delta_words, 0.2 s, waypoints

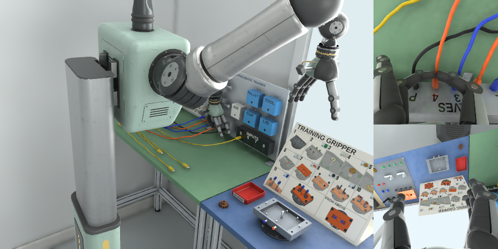R 406 370 975, 0 100 0, -49 0 87, 126, tips 0 -75 145, 23 74 147, 0 74 147, -23 74 147. L 190 782 1646, 9 99 6, -56 0 83, 1, tips 0 11 129, 23 -94 136, 0 -8 130, -23 -94 136. Base. Camera 1707, 3 42 91, 100 -6 0

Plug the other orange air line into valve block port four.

R right 1 tipaway 0t500500500i500500500m500500500 L right 4 up 2 away 3 tipaway 0 close 1t500494497i500497498m500509495r500501501 B500500500
